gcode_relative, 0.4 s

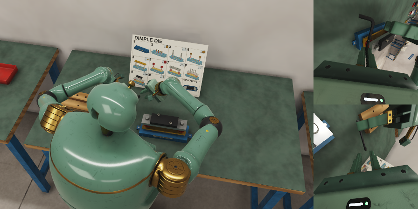R 495 130 161, 0 71 -71, 1 71 71, 24. L 422 166 133, 0 -71 -70, -1 -70 71, 6. Base. Camera -340 -391 1352, 54 29 -79, 48 -88 0

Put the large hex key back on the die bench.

T1 G91 G1 X-0.4 Y-0.4 Z-0.3
T2 G91 G1 X12.8 Y17.4 Z-6.1 A3.6 B0.1 C5.5 S0.0
